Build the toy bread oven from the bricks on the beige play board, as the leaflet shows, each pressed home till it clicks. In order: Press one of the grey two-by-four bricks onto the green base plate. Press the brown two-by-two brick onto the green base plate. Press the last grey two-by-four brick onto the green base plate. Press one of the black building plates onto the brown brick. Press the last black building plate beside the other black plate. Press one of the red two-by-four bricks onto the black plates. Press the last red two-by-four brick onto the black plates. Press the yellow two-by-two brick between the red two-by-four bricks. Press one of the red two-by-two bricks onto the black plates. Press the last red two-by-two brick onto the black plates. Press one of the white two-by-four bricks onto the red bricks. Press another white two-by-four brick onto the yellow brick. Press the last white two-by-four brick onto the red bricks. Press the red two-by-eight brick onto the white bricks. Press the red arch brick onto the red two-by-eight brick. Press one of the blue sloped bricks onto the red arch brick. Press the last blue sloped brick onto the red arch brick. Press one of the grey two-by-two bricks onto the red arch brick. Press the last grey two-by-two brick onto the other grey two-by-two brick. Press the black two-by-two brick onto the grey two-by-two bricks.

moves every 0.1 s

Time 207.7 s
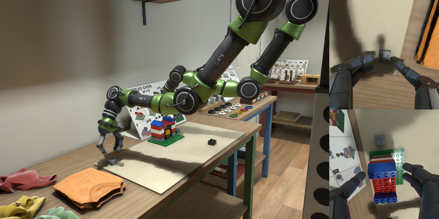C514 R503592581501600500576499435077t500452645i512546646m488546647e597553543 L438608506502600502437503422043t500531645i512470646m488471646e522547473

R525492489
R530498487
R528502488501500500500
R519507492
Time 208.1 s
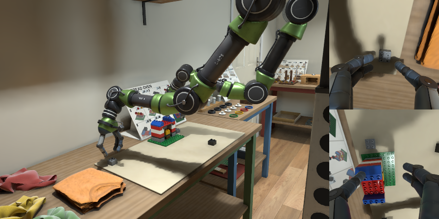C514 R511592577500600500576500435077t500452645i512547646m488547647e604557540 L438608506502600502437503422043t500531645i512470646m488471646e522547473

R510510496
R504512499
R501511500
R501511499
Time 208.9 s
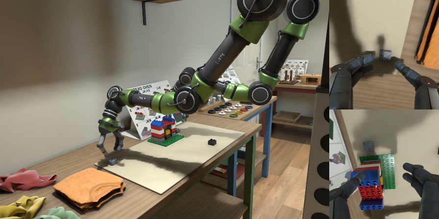C514 R513595577498600503575503434077t500452645i512547646m488547647e608559539 L439608506501600502437503422043t500531645i512470646m488471646e522547473

Rt500500501
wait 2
R501502497t500510501i500491500m500492500
R500495497t500513501i500488500m500488500
R500490497i500488500m500488500
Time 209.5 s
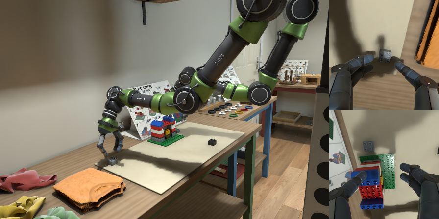C514 R513594577499600502575502434063t500458646i512538647m488539647e608559539 L438608506502600502437503422043t500531645i512470646m488471646e522547473

R501486499t500512500i500489500m500489500 L501499499
R501481510t500505500i500495500m500495500
R501481524499501499500t500505500i500495500m500495500
R499497536499502499500t500507498i500496499m500496499
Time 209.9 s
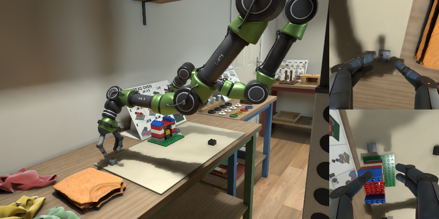C514 R513589581500600500576500435046t500467646i512531647m488531647e605558541 L438608505502600502437503422043t500531645i512470646m488471646e522547473

R499518542498503499500t500503500i500498500m500498500
R499538539t500505499i500496499m500496499
R499547532499502500500t500499501i500500501m500500501
R500544520
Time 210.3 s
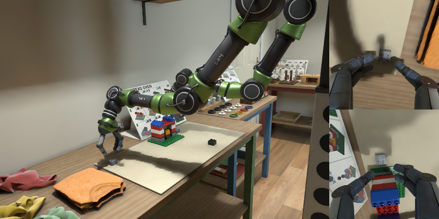C514 R513599592502600498574498433039t500472645i512528646m488528646e603556546 L438608506502600502437503422043t500531645i512470646m488471646e522547473

R501535510
R502521504i500501500
hold
R501503500
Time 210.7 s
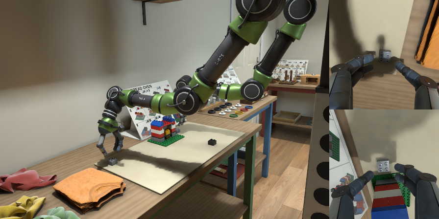C514 R513608595501600498574498432042t500470646i512529647m488530647e603556547 L438608506502600502437503422043t500531645i512470646m488471646e522547473

hold
hold
hold
R500511499
R500522499
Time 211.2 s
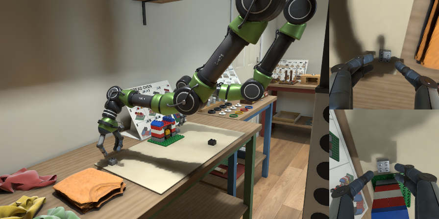C514 R513608595501600499574498432042t500470646i512530647m488530647e603556547 L438608506502600502437503422043t500531645i512470646m488471646e522547473

R500528499
R500525499
R501516500
hold
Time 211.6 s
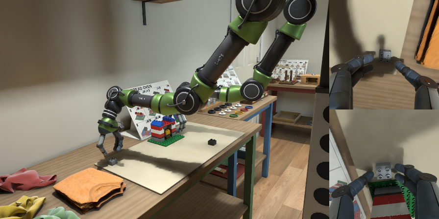C514 R512617595502600498574498432043t500470646i512530647m488530647e603556547 L438608506502600502437503422043t500531645i512470646m488471646e522547473

R501502500
hold
hold
hold
Rt500506500i500495500m500494500
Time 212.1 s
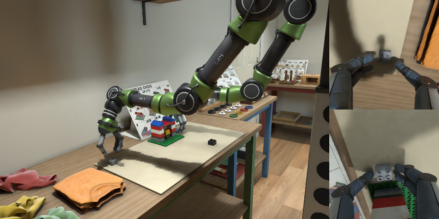C514 R512618595501600499574498432042t500470646i512530647m488529647e603556547 L438608506502600502437503422043t500531645i512470646m488471646e522547473

hold
Ri500495500m500494500
Rt500506500i500495500m500494500
Rt500506500i500495500m500494500
